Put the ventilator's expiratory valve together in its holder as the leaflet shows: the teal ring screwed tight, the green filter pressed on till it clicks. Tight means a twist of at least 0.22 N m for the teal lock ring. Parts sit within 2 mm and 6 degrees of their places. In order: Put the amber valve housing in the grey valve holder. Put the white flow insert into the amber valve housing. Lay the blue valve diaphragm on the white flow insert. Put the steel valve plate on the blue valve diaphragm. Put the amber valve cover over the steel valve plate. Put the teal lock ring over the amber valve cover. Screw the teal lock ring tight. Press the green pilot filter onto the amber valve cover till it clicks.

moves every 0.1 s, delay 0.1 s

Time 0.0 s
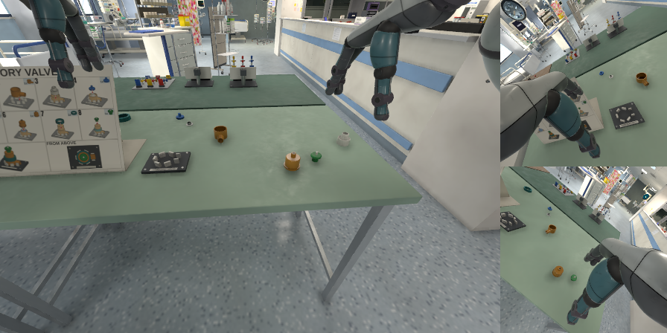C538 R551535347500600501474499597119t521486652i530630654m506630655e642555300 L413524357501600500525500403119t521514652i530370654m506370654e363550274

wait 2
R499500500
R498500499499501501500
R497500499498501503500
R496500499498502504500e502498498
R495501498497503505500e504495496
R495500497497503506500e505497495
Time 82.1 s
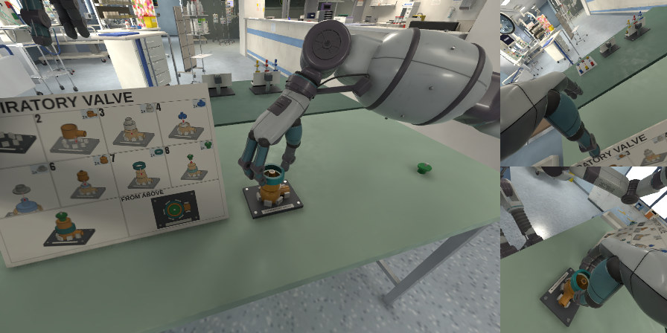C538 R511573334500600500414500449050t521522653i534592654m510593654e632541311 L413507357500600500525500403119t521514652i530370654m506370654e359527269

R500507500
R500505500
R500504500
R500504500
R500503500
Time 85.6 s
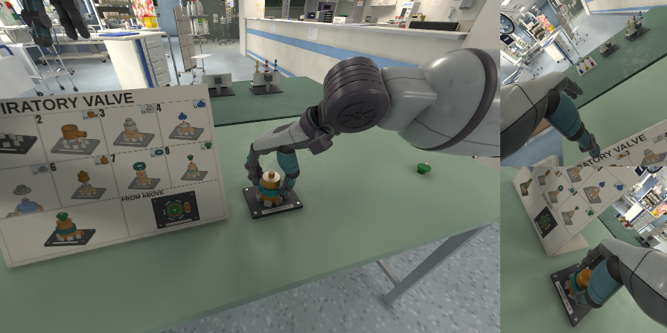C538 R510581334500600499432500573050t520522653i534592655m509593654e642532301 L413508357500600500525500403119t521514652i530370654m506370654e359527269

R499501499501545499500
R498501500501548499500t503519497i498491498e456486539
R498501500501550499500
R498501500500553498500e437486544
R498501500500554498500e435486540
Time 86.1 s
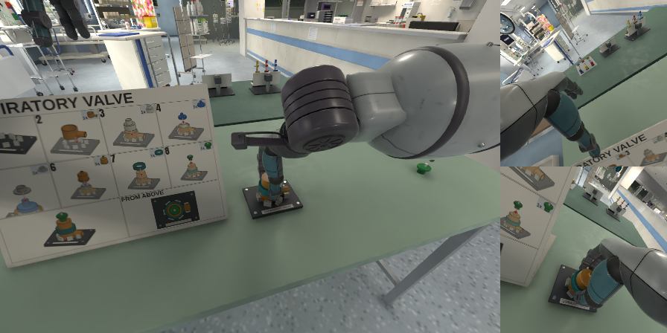C538 R510581334498600500510500600050t520522653i533592654m509593654e621526319 L413508357500600500525500403119t521514652i530370654m506370654e359527269

R498501500500546497500e444481530
R498500499500534497500e459473517
R499500499500519498500
hold
R499501500500502499500
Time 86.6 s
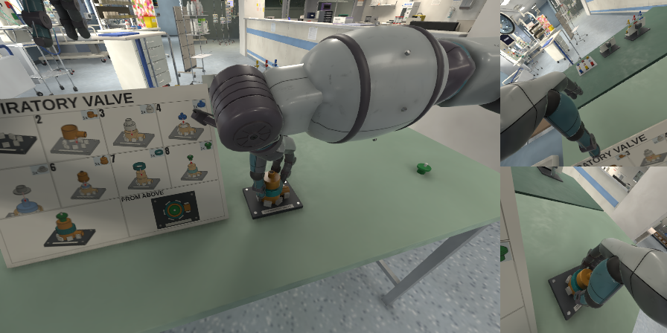C538 R510581335499600500565500576050t521522653i533593654m508593654e605518327 L413508357500600500525500403119t521514652i530370654m506370654e359527269

hold
R499500500
Rt503514498i499492499m501492499e499495499
Rt501506500i500497500m500497500
Rt500499500i500501500m500501500e499492499
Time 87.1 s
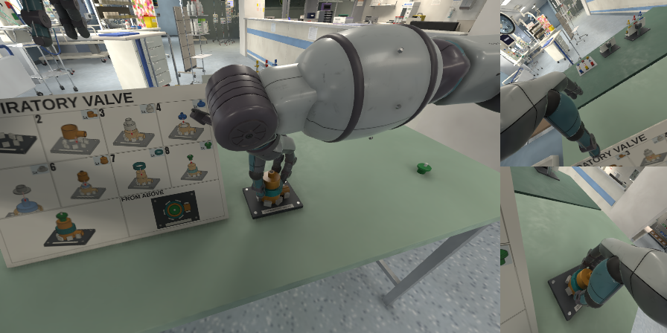C538 R510580334500600500566500575050t521522653i533593654m509593655e604515327 L413506357500600500525500403119t521514652i530370654m506370654e359527270

hold
Ri500501500
Rt500499500i500501500m500501500
R500499500500499500500t500497500i500502500m500502500
R500499499500490500500t500494500i500505500m500505500
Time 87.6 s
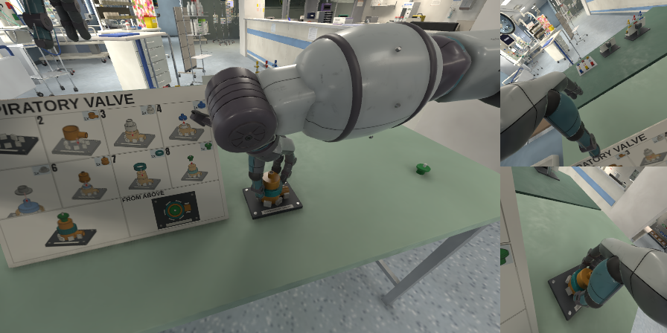C538 R510582335500600500566500575055t521520653i534596655m508596655e604515327 L413508357500600500525500403119t521514652i530370654m506370654e359528269

R500500498500478500500t500496500e521500490
R501500499500463500500t501498500i500502500
R502500500499451501500m501500500e554510469
R503499500499447501500
R503499500500448501500e563518458
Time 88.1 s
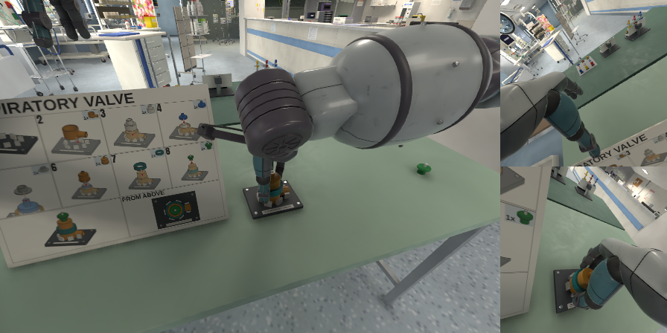C538 R510581334502600499504501600063t521516653i534599655m509600655e623518316 L413508357500600500525500403119t521514652i530370654m506370654e359527269

R502499501500451502500t500501500
R501500501500454502500e546519462
R501499501500456502500
R501500501499459502500
R501501501499462502500e519509481
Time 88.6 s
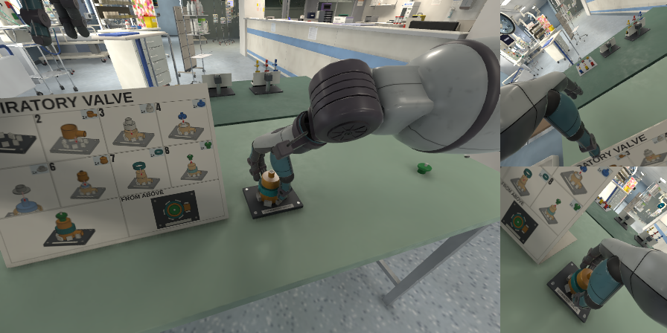C538 R510581334502600501435501576062t521517653i534599655m509600655e643526300 L413508357500600500525500403119t521514652i530370654m506370654e359527269

R501500502499463502500
R500500502499463502500
R500500501499462501500
R500501501499462501500
R500500501499461500500e488503515
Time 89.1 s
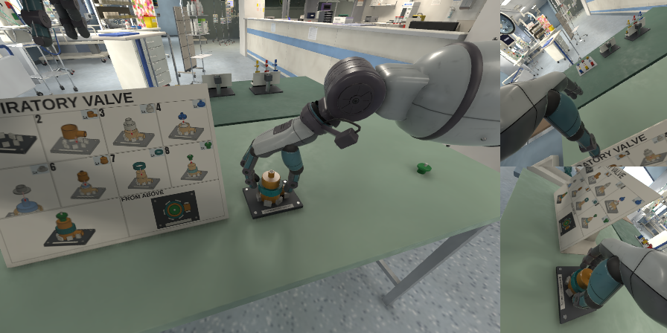C538 R511581334501600501402500518062t521517653i534599655m509600655e644529299 L413508357500600500525500403119t521514652i530370654m506370654e359527269

R500500501498459500500
R499499501498456500500
R499500501498452500500e466502532
R499501501499448499500
R498500501499445499500
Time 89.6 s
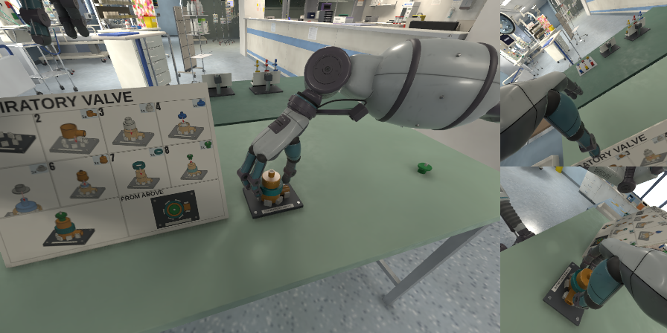C538 R511581334499600501418500443062t521517653i534599655m509599655e631531312 L413508357500600500525500403119t521514652i530370654m506370654e359527269

R498501500499444498500e449500537
R498500500499444498500e448490533
R499499500500448498500
R499499500500458498500e460494521
R499499500500471498500
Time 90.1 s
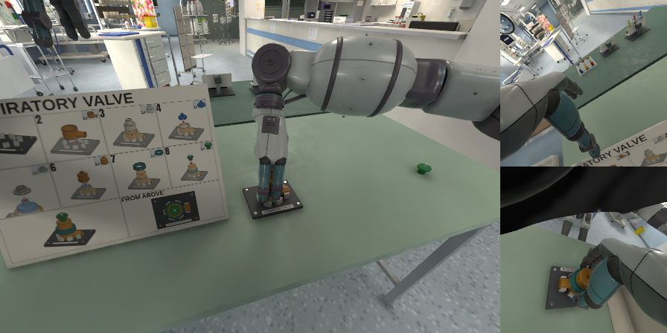C538 R510582335498600501500501400062t521517653i534599655m509599655e609530327 L413508357500600500525500403119t521514652i530370654m506370654e359528269

R500499500500485498500
hold
hold
hold
Rt500503500i500497500m500497500
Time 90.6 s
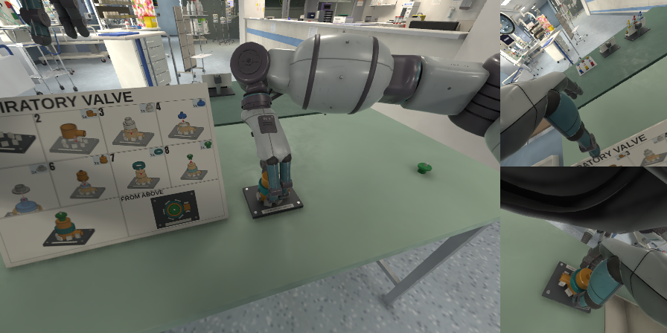C538 R510581335500600500519500402062t521517653i534599655m509599655e605529329 L413507357500600500525500403119t521514652i530370654m506370654e359527269

Rt500505500i500495500m500495500
Ri500495500m500495500
Rt500504500i500495500m500495500
Rt500499500i500499500m500494500
Rt500501500i500499500m500499500
Rt500508499i500496500m499497499
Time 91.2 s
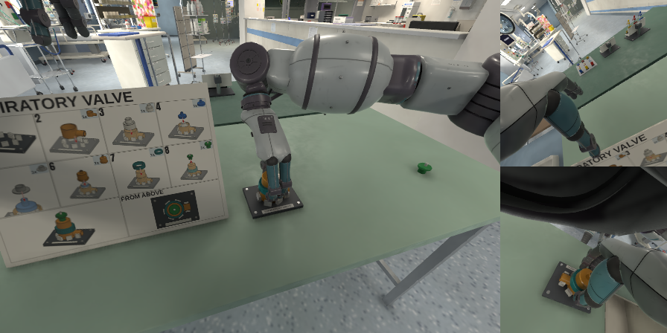C538 R510581335500600500519500402053t521520653i534594655m509593655e605529329 L413507357500600500525500403119t521514652i530370654m506370654e359527269

Rt501516498i499493499m499495498
R500501500500504500500t501519497i499491499m499492498
R500501499500515500500t501517497
R500501499500528500500t501518497i499490498m500490498e522501489
R501501499500542501500e534498481
R501501500500551501500m500491498
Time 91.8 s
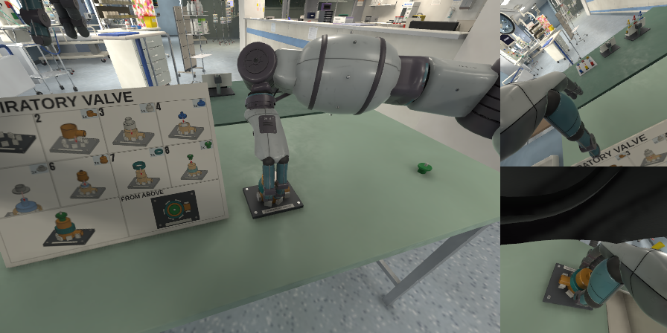C538 R510581334501600501491501400050t521522653i534593655m509592654e613529324 L413508357500600500525500403119t521514652i530370654m506370654e359527269

R501501500500556501500m500492498e550502468
R501501500500556501500
R501501500500555502500e548498462
R501501500501553502500
R501501499501547502500
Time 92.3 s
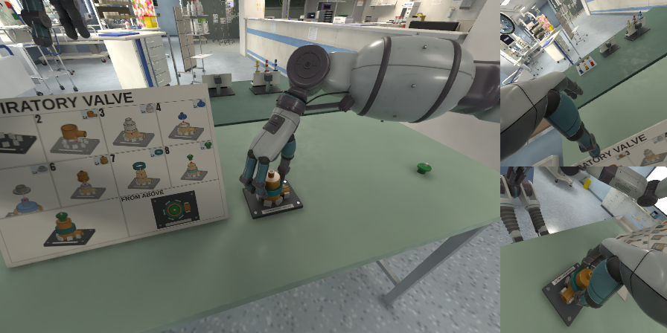C538 R510581335502600500412501452050t520522653i534592654m509592654e636528308 L413508357500600500525500403119t521513652i530370654m506370654e359527269

R501501499501542502500e527496472
R501501499501540502500
R500501499501538501500
R500501499501537501500t503519497
R500501499501536500500e506495493
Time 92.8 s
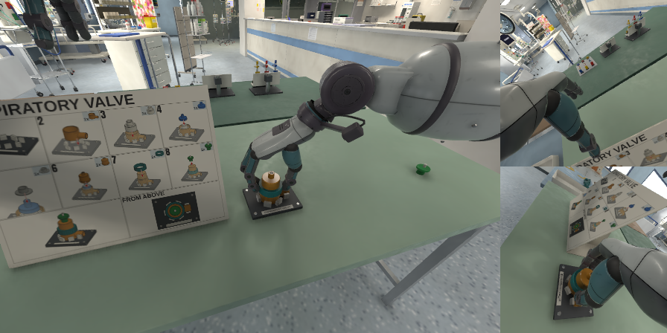C538 R510582335501600499403501524050t520522653i534592654m509592654e645527298 L413509357500600500525500403119t521514652i530370654m506370654e359528269

R500501499501536500500
R500500499501536500500
R500500499501537500500
R499501499501540500500
R499501499501542499500e471486527
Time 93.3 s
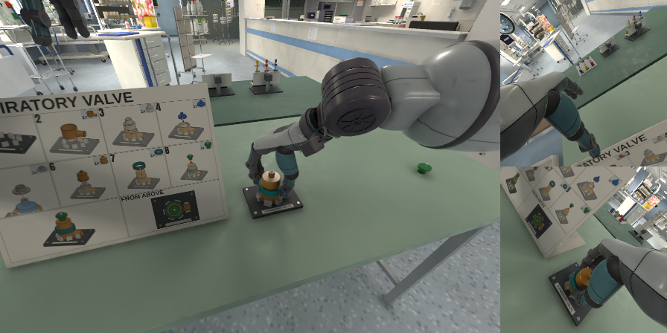C538 R510581334500600499439500579050t520522653i534592654m509592654e641523301 L413507357500600500525500403119t521514652i530370654m506370654e359527269

R499500499501545499500
R498500500501548499500e450477538
R498500500501551499500
R498500500500554498500t504519497e433481541
R498500499500551497500e437478534
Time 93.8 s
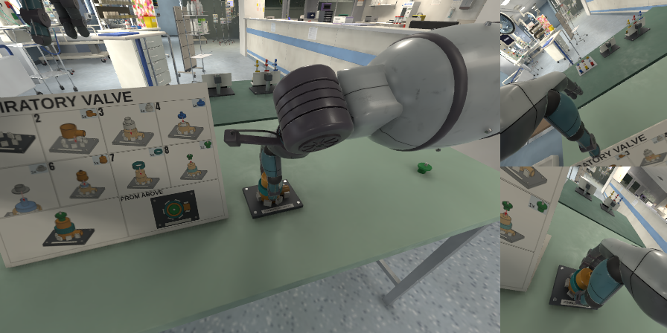C538 R510581334498600500519501598050t520522653i534592654m509592654e618514319 L413507357500600500525500403119t521514652i530370654m506370654e359527269

R498500499501541497500e447469521
R499500499501527497500e464471510
R499500500500513498500
hold
hold
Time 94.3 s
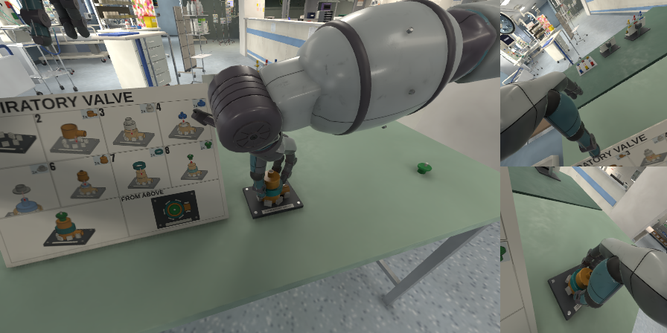C538 R510581334500600500566500575050t521522653i534593654m509592654e603505324 L413507357500600500525500403119t521514652i530370654m506370654e359527269

R499500500
hold
Rt502510499i499494500m500495499
Rt500501500i500499500m500499500
R499499500t500499500i500501500m500501500
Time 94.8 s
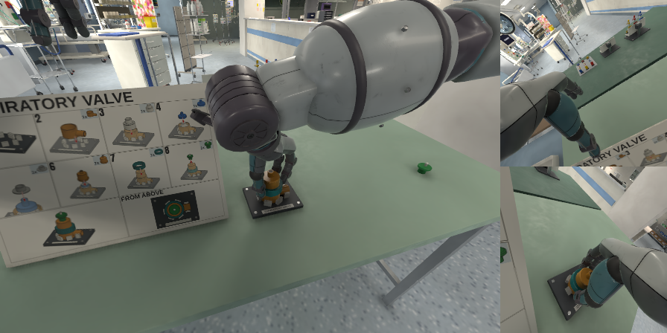C538 R510581334500600500566500575050t521522653i534593655m509593655e603505324 L413507357500600500525500403119t521514652i530370654m506370654e359527269

R499500500
Rt500499500i500501500m500501500
R500500500t500499500m500501500
R500499500500495500500t500495500i500504500m500504500
R500500500500484500500i500506500m500506500e515500493
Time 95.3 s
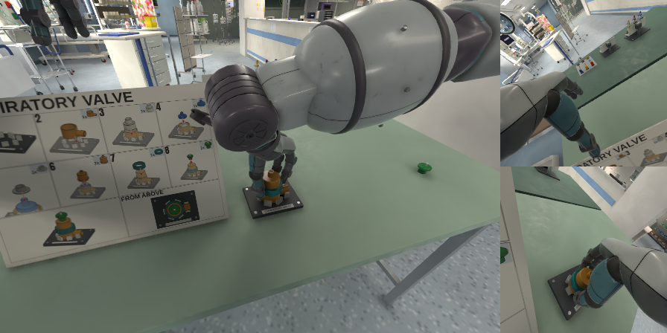C538 R510581334500600500565500576055t521520653i534596655m509595655e603505324 L413507357500600500525500403119t521514652i530370654m506370654e359527269

R500500499500471500500t500497500i500504500
R501500499500457501500i500501500e548509476
R502500500499449501500m500499500
R502500500500448501500e564522463
R502500500500450501500
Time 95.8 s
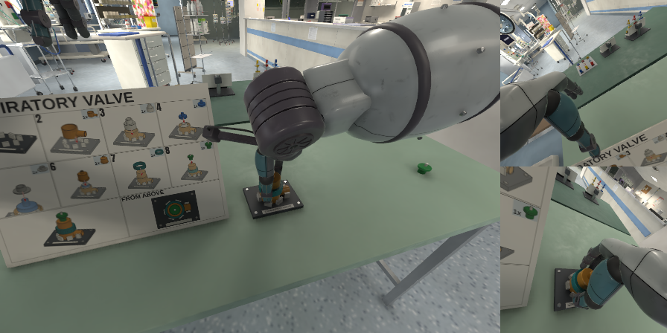C538 R510581334501600499505501600063t521516653i534600655m509600655e625510313 L413508357500600500525500403119t521514652i530370654m506370654e359527269

R501500500500454502500
R501500501499457502500e541521467
R502500501499459502500
R501500501500461502500
R501501501499463502500
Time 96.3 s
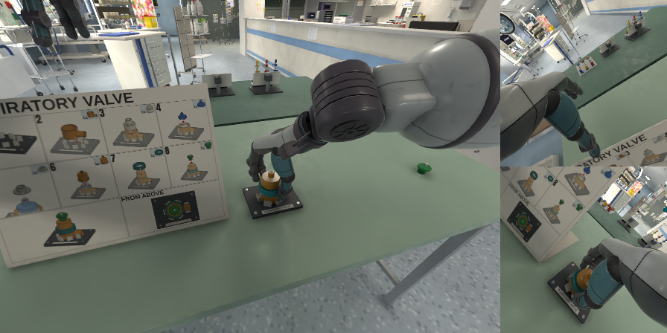C538 R510581334502600500432501573062t521516653i534600655m509599655e643520298 L413508357500600500525500403119t521514652i530370654m506370654e359527269

R501500501499464502500e509508491
R500500501499465501500
R500500501499465501500
R500501501499464501500
R500501501499463500500
